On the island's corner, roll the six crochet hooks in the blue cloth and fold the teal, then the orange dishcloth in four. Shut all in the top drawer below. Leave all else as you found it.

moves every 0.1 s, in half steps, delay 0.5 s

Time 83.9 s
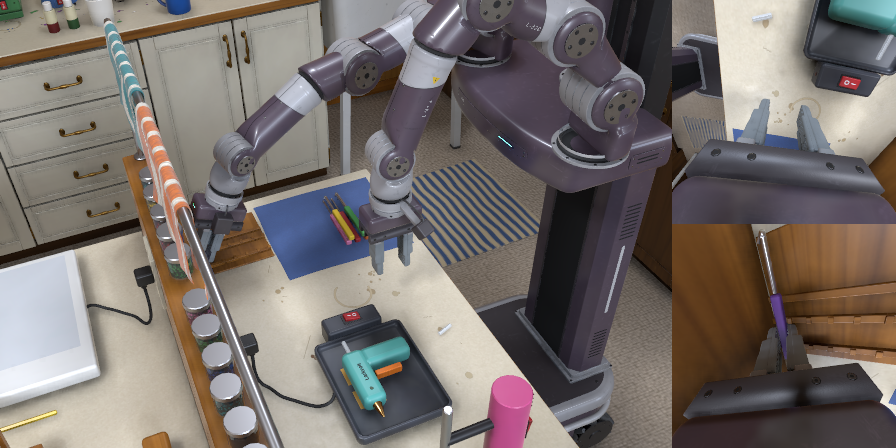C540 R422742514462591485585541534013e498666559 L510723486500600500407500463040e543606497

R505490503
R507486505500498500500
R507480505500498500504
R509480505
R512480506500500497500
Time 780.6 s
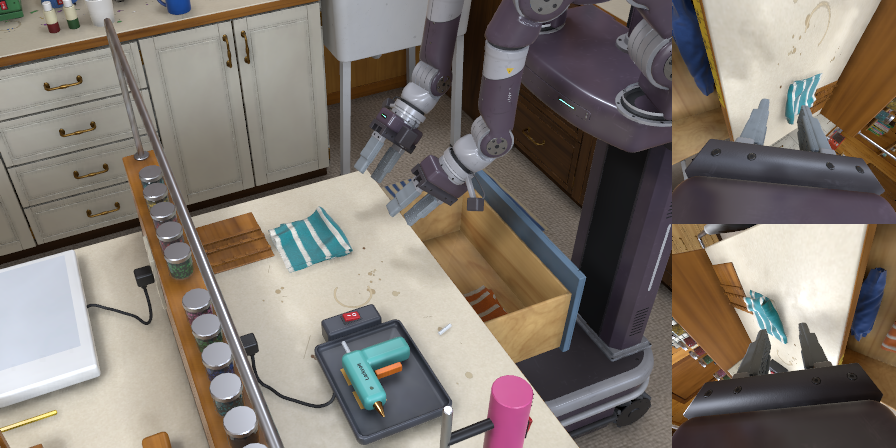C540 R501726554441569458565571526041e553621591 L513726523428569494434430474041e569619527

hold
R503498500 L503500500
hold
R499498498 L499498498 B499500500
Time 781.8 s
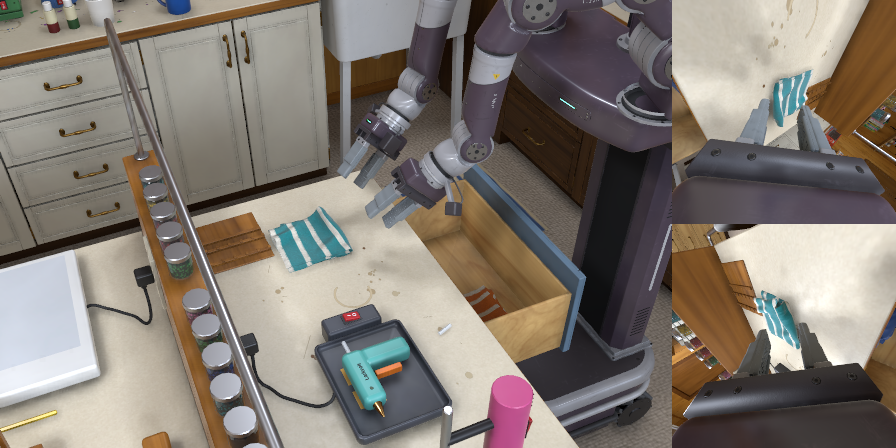C540 R494726551439567458563573525041e552623590 L506726522426567494436428474041e569621527

R476498486 L476498486 B485498500
R475498484 L475498484 B485498500
R475498484 L475496484 B484497500
R475496484 L475498484 B484497500
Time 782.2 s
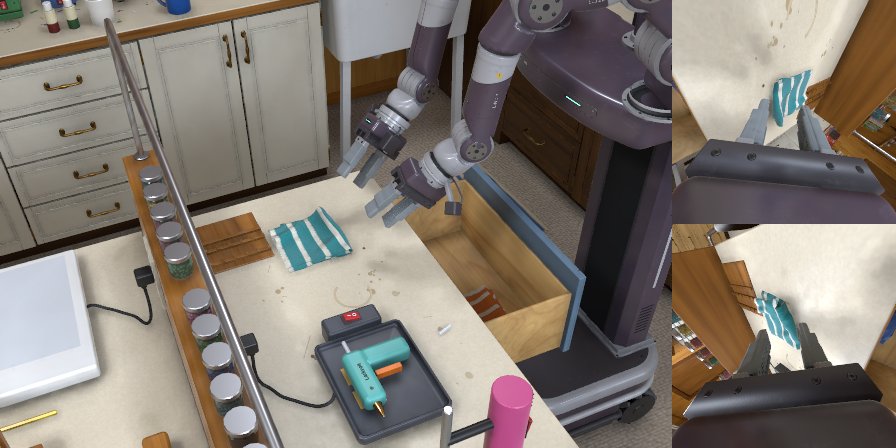C540 R494726551439567458563573525041e554625592 L506726522426567494436428474041e572622527

R473496486 L473498483 B484497500
R476498486 L475498484 B484497500
R473498483 L475498484 B484497500
R476496486 L477498485 B485498500
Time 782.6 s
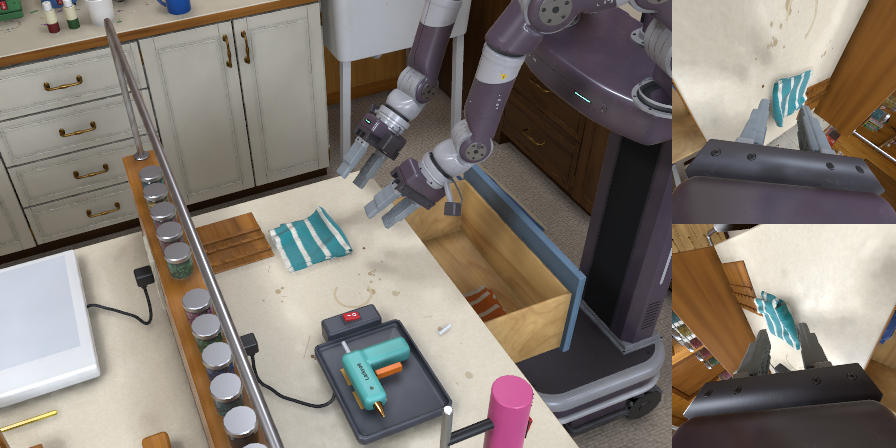C540 R494726551439567458563573525041e557627594 L505726522426567494436428474041e576624529

R477498488 L477498485 B486498500
R479498486 L479498486 B487498500
R480498488 L480498488 B488498500
R482498491 L481496489 B489498500
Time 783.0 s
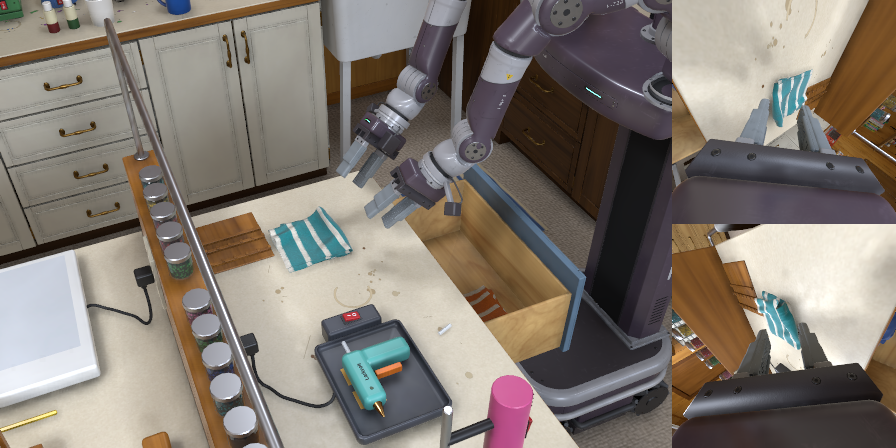C540 R494726551439567458563573526041e561629596 L505726522426567494436428474041e580626530

R485498491 L485498491 B490498500
R489496493 L489498493 B492499500
R491498495 L493498495 B494499500
R493498495 L493498495 B495499500
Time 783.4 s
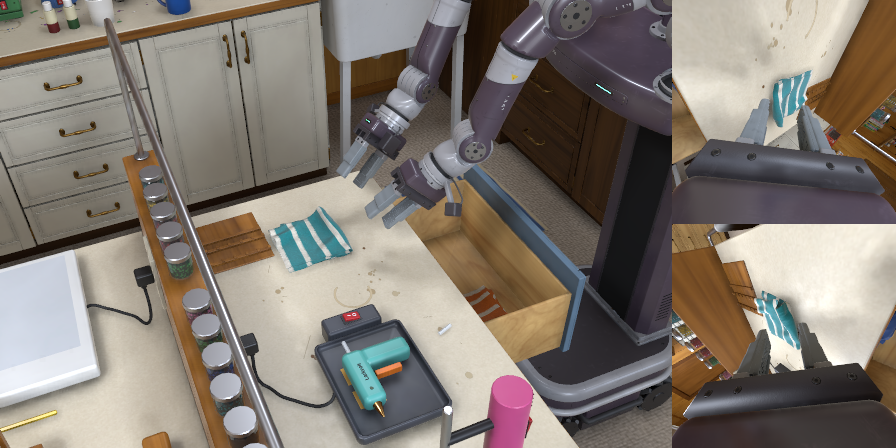C540 R494726551439567458563573526041e564631598 L505726522426567494436428474041e584628531

R496498498
hold
hold
R492500493503500495500
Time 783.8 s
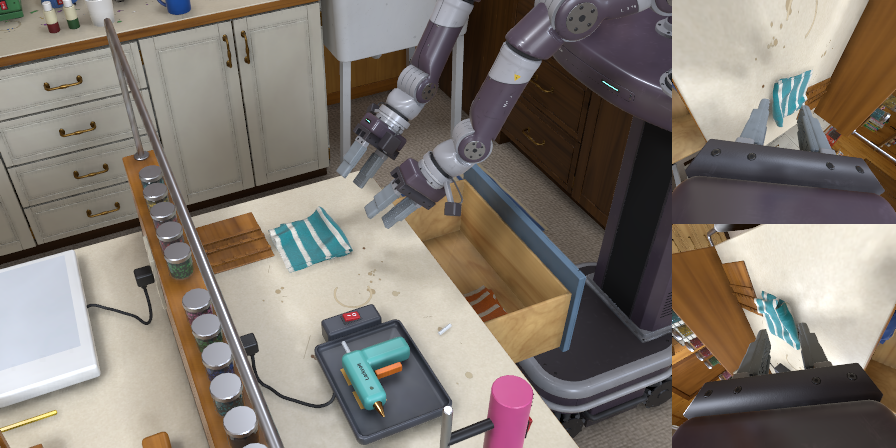C540 R494726551439567458563573525041e566633599 L506726522426567494436428474041e586629532

R483500488507502489503
R479500486509502485500
R479500486509502485500e476504483 Le500502500
R478500489510504487500
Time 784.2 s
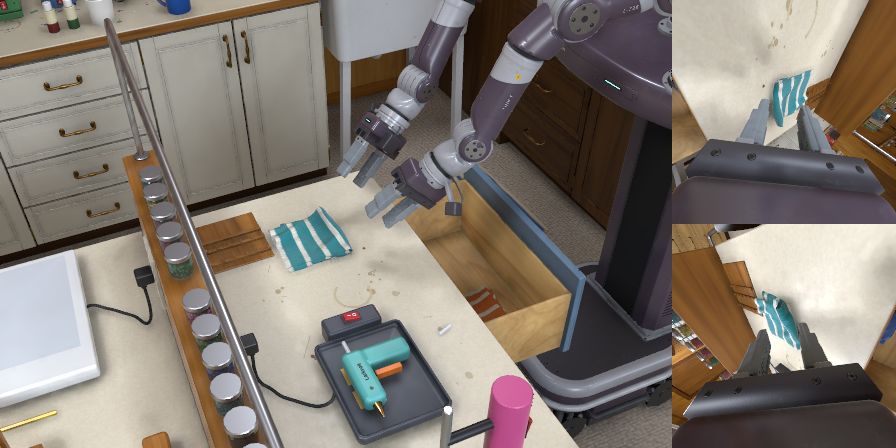C540 R494726551439567458563573525041e566633600 L505726522426567494436428474041e587630533

R481502489509502485500
R484504490507502487500
R486504488506502488500
R487508490507502489500
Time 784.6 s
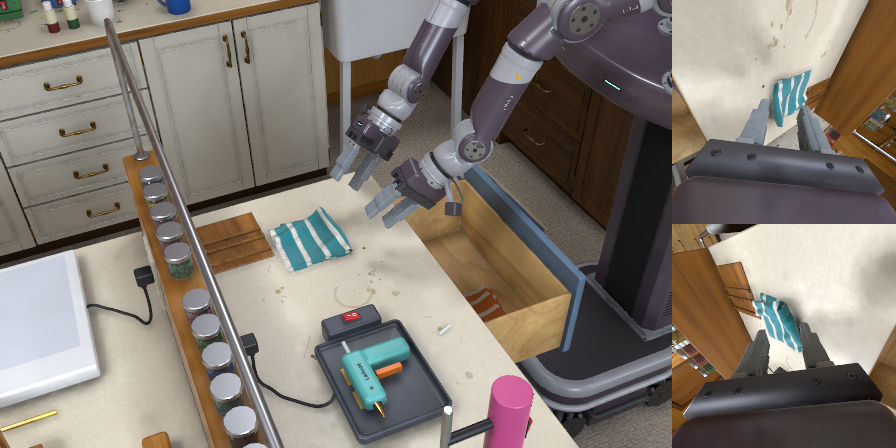C540 R490726549445574462569566528044e562634597 L505726522426567494436428474041e587629533

R487512490507500489500
R485514491506500488500
R487514493506502488500
hold
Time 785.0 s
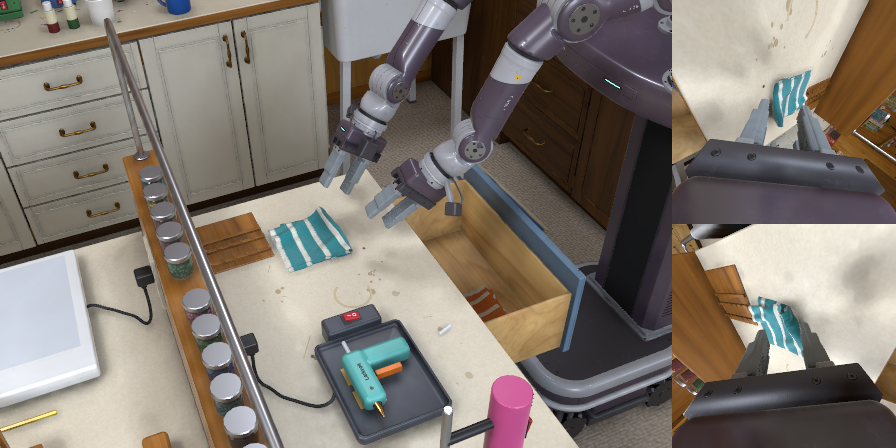C540 R486728546452582468576557531044e559638594 L505726522426567494436428474041e587629533

R500500500502500499500
hold
hold
hold
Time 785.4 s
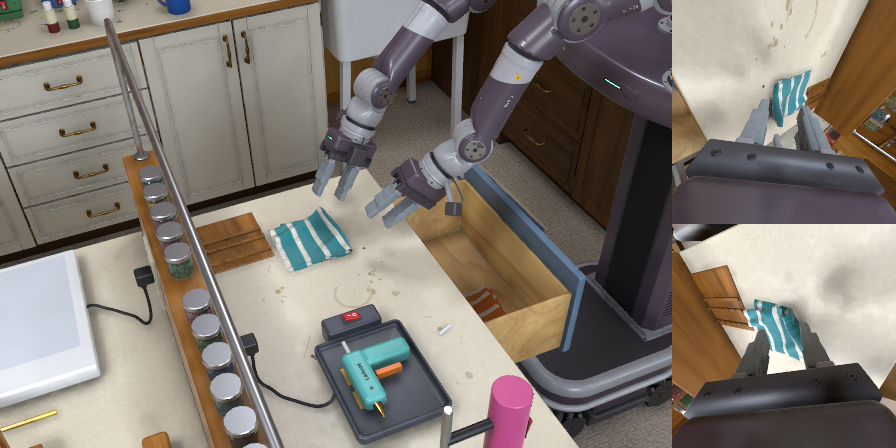C540 R483730544458587472581549533044e556644593 L505726522426567494436428474041e587629533

hold
R502508499
R499516498
R497520497
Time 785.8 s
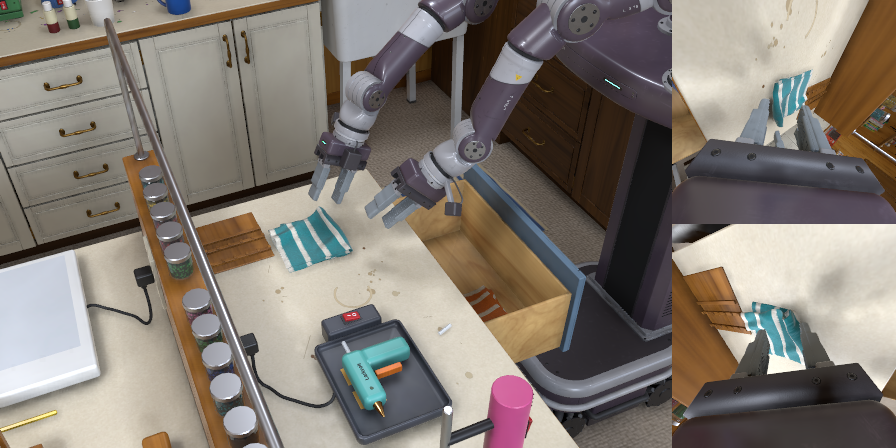C540 R482731543461589474582546533044e556648592 L506726522426567494436428474041e587629533

R497518497498500501500
R497518497
R497518500
R497518500
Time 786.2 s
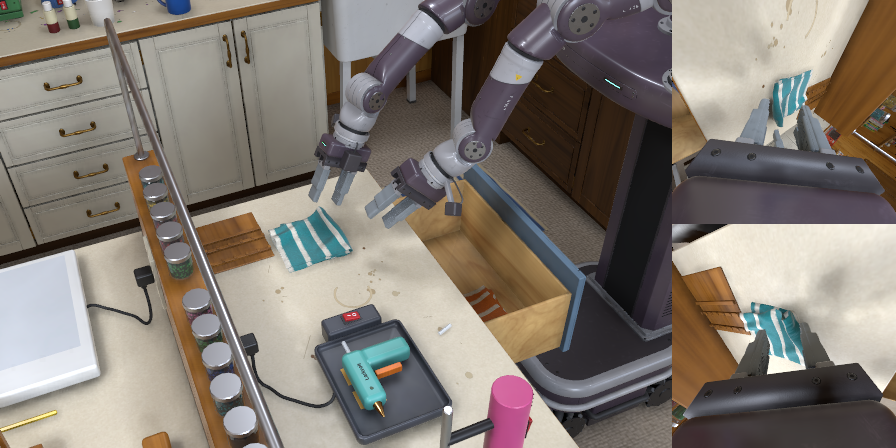C540 R481733543461589474582546533044e555651592 L505726522426567494436428474041e587629533

R497516500501500502496
R501510502
R504502502498500501496
R504496502
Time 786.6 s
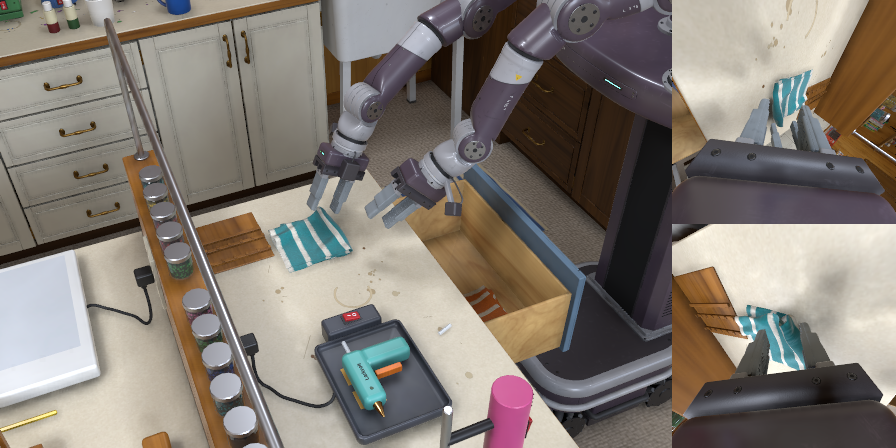C540 R480738542461588474582546533044e555658592 L505726522426567494436428474041e587629533

R505498503500500500496
hold
R507500502502500499496
hold
